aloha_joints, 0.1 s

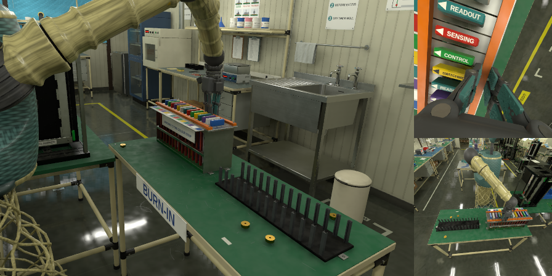R joints 122 17 37 83 -47 -59 -42, 862 -109 208, 0 0 -100, 98 -17 0, 16. Torso joints 671. Base. Camera -84 -1080 538, 65 69 -32, 73 -68 4
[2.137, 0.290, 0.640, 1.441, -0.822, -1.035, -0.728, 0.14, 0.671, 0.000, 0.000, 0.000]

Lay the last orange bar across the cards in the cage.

[2.133, 0.291, 0.641, 1.440, -0.821, -1.029, -0.729, 0.00, 0.671, 0.000, 0.000, 0.000]
